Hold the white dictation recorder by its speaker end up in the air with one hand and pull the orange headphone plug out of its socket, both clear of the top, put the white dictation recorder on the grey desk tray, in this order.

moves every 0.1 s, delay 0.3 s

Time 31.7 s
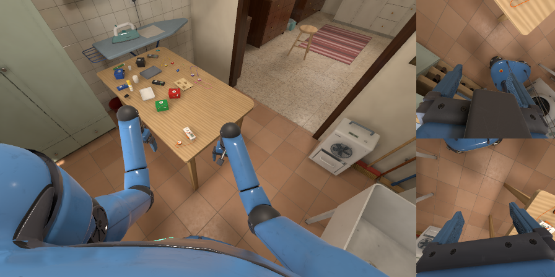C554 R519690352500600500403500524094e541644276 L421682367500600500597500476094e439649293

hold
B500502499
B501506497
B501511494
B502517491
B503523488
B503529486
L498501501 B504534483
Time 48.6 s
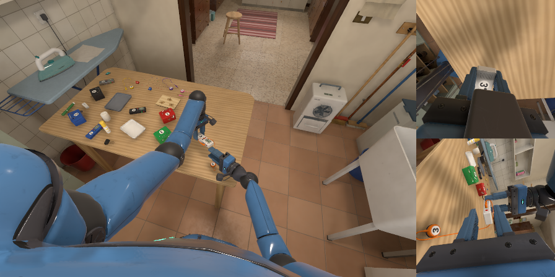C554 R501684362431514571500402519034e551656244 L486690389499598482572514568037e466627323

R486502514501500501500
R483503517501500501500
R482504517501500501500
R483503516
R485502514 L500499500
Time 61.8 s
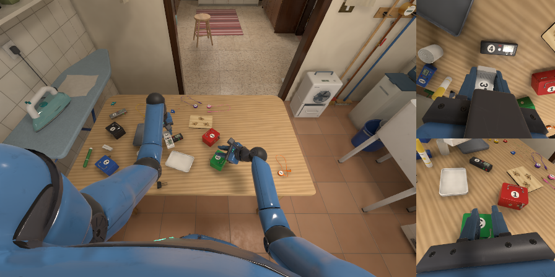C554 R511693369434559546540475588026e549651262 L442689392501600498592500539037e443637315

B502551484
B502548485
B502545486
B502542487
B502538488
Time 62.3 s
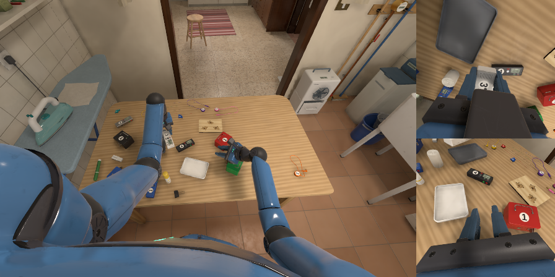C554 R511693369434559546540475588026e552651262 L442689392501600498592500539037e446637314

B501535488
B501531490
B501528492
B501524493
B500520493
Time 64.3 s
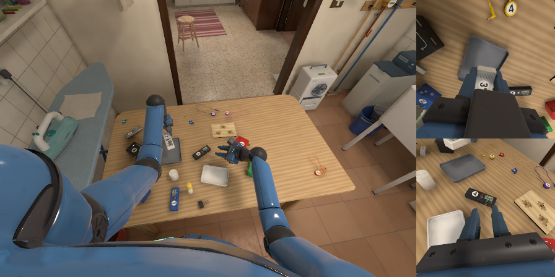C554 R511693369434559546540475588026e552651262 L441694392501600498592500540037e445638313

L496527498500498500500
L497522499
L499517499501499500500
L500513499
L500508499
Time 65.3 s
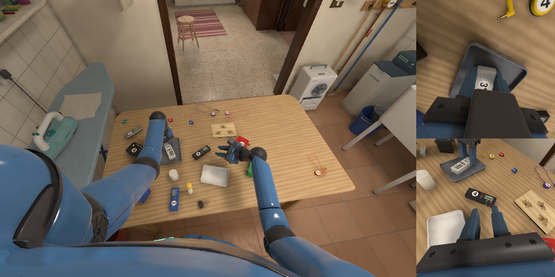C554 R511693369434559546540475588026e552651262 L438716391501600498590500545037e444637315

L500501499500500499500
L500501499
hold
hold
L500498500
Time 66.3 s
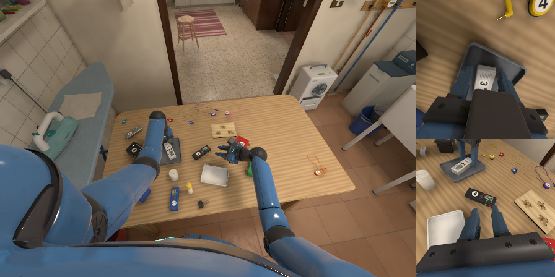C554 R511693369434559546540475588026e552651262 L438713391501600498590500545056e444637314

L500466500
L500470500
L500477500
L500487500
hold
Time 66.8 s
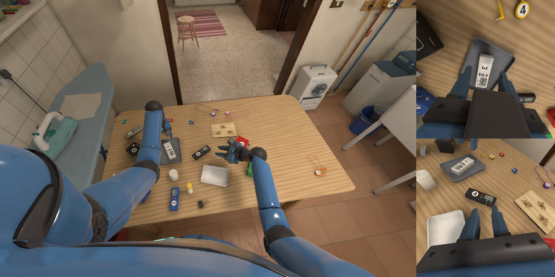C554 R511693369434559546540475588026e552651262 L438695391501600498590500545056e444639312

hold
hold
hold
hold
hold
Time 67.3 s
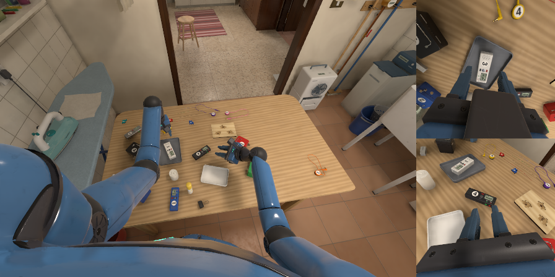C554 R511693369434559546540475588026e552651262 L438692391501600498590500545056e444638312

hold
hold
hold
hold
hold
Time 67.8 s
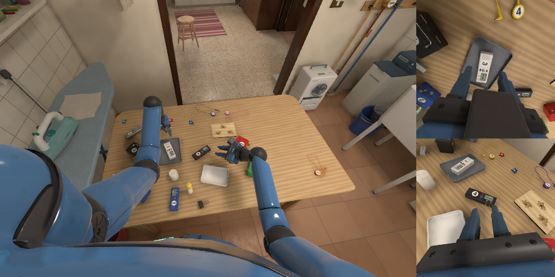C554 R511693369434559546540475588026e552651262 L438692391501600498590500545056e444638312

done
